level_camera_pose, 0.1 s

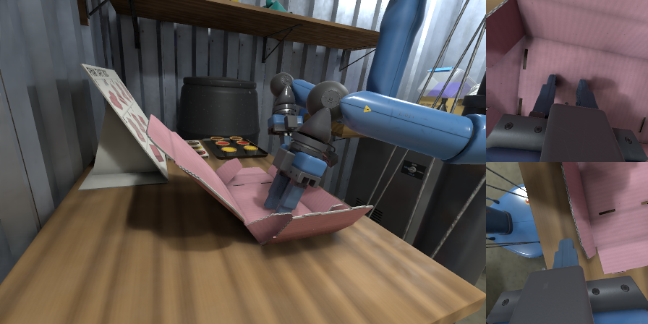R 144 193 629, 11 89 -44, -96 -2 -28, 0. L 84 229 398, -33 94 -13, -34 1 94, 34. Base. Camera 1068, 2 32 95, 100 -7 0
R536548407511589456404498472000 L521557349467594487466501594034 B500500500

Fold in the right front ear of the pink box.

R531554408513588455406497467001 L521561349469594486466503594035
